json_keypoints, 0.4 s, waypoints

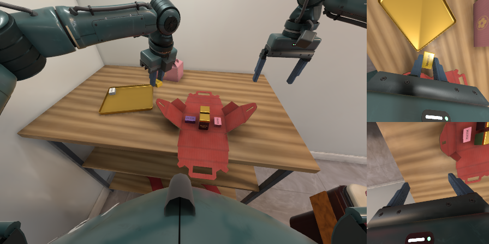R 509 -303 962, 0 -1 -100, 15 99 -1, 98. L 565 90 928, 24 26 -94, 75 -66 1, 26. Base. Head -1 46. Camera 110 -1 1177, 69 -1 -72, -2 -100 0
{"right": {"points": [508.2, -302.1, 1082.2, 499.6, -361.4, 962.7, 517.7, -244.6, 961.8]}, "left": {"points": [536.0, 58.9, 1040.4, 581.7, 74.6, 928.2, 547.7, 104.8, 927.8]}, "base": [0.0, 0.0, 0.000], "head": [-0.019, 0.805]}

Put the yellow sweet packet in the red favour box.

{"right": {"points": [508.3, -302.1, 1082.4, 499.7, -361.4, 962.8, 517.8, -244.5, 962.1]}, "left": {"points": [472.5, -59.4, 1025.1, 506.0, -26.3, 912.6, 464.2, -13.9, 912.2]}, "head": [-0.019, 0.804]}
